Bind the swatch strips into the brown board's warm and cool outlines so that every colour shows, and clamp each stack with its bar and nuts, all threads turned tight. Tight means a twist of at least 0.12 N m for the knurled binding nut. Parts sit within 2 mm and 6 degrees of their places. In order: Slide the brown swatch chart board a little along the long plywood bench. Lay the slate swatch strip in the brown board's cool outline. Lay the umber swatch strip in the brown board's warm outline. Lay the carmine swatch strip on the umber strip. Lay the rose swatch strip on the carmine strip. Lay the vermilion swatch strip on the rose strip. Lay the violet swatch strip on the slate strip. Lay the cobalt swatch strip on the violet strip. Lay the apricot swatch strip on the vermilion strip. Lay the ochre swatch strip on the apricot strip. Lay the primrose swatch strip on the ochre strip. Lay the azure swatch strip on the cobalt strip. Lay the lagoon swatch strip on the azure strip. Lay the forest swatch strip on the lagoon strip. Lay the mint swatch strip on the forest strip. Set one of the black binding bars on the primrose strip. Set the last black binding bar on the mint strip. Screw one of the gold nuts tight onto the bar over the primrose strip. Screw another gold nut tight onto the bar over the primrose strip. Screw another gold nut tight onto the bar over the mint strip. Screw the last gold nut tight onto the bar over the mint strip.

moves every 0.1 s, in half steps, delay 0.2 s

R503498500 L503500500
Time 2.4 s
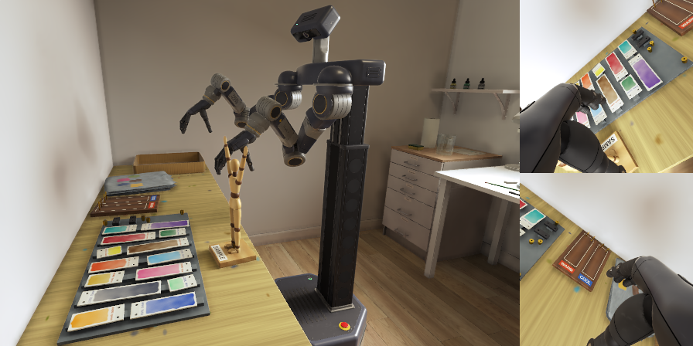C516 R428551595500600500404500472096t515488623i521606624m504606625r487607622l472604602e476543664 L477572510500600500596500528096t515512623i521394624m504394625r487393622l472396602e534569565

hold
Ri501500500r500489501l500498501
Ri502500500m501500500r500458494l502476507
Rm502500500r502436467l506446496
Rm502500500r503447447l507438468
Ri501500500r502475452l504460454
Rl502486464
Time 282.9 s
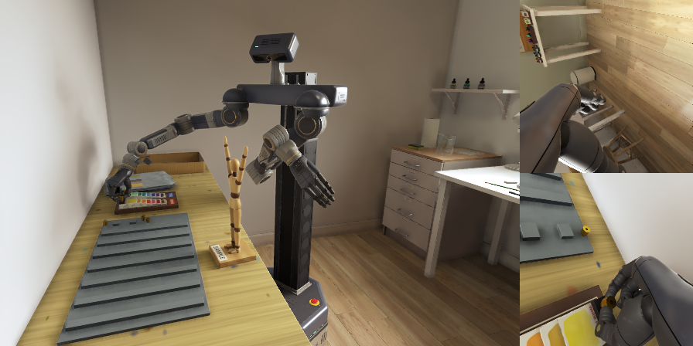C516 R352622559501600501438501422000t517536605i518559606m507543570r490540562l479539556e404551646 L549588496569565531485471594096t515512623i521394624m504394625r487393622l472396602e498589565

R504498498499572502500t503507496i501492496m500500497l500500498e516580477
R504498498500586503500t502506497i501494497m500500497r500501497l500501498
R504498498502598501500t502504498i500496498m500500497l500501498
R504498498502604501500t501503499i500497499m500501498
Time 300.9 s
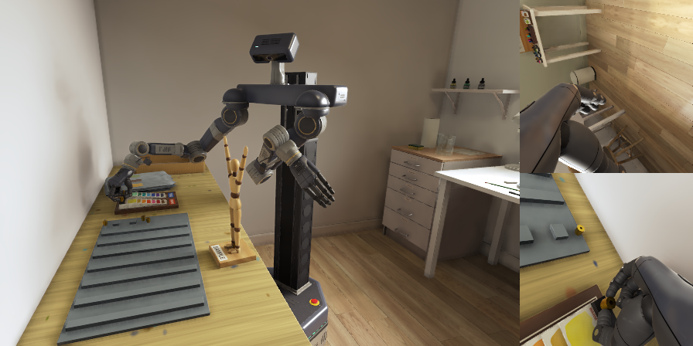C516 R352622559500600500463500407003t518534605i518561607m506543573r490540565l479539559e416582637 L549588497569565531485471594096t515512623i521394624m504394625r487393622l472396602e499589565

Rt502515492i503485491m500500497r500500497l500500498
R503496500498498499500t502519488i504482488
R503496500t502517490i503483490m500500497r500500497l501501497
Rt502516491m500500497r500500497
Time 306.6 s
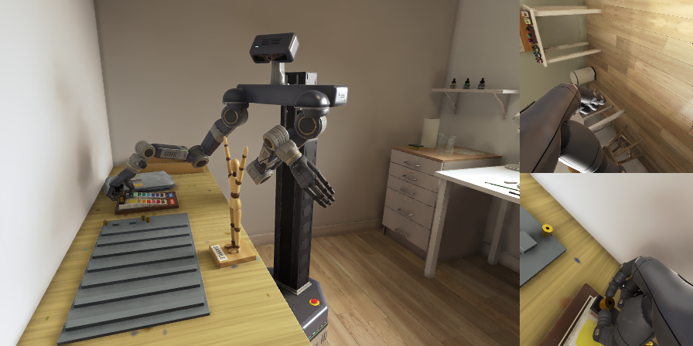C516 R353622558500600501422501437008t517531606i518563608m506544570r490540562l479539555e420588635 L549588497569565531485471594096t515512623i521394624m504394625r487393622l472396602e499589565

R499496502498406499500t501502500i500498500m500500502r500500503
R500496500496434499500t501504498i501495497r499500500
R501496498497472500500t501510495i502488494m500500497r500501498l500501498
R503496500t502516491i504483490r500500497l501500497
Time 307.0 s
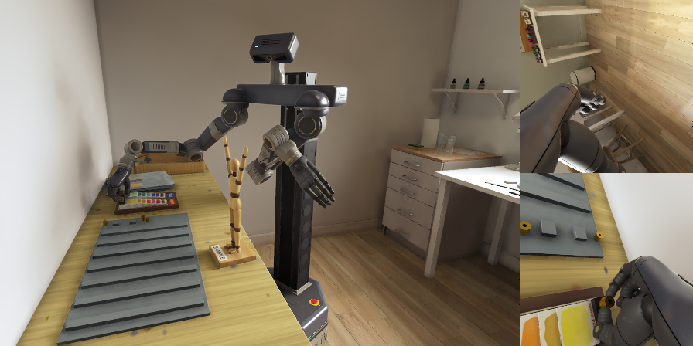C516 R352622558500600500476500403003t518534606i518561607m506543574r490540566l479539559e413581635 L549588496569565531485471594096t515512623i521394624m504394625r487393622l472396602e498589565

Rt501514492i503485491m500500497r500500497l501501497
Rt501514493i503485492m500500497r500500497l501501498
R504496501500528500500t501512494i503487493m500500497r500500497l501500498
R506498499501566498500t503510495m500500497l500500498e524520517
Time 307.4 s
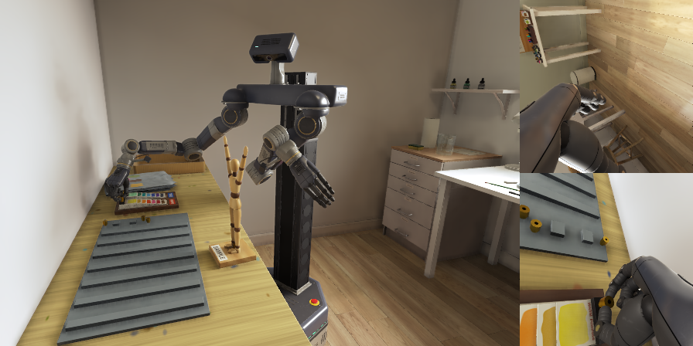C516 R352622558500600500477500403002t516536606i521561608m506544570r490540562l479540556e413580635 L549588496569565531485471594096t515512623i521394624m504394625r487393622l472396602e498589565

R508498499500588500500t503508495i498490494m500500497r500500497l500500498
R508498499500592500500t503507496i498491495m500500497l500500498
R507498497500594500500t503505497i499493496m500500497r500501497l500501498
R505498496500600500500i501494497m500500497l500501498
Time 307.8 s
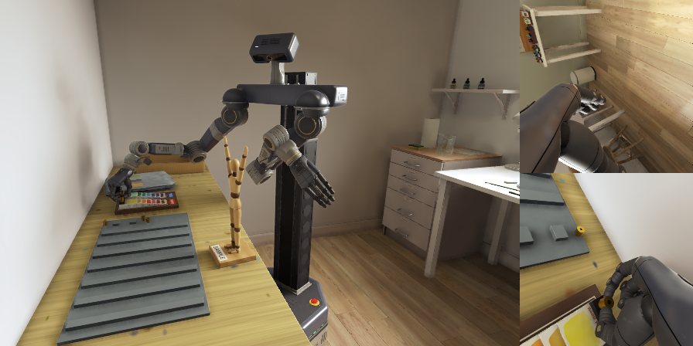C516 R353622558500600500427501431002t517535606i519560608m506544566r490540559l479540554e419586636 L549588497569565531485471594096t515512623i521394624m504394625r487393622l472396602e499589565

R505498496499604502500t502504498i501495498m500501498e494514442
R505498496500606503500r500501499l500501499
R505496496502608501500m500501499l500501499
R502496497502608501500i501496498e470478408
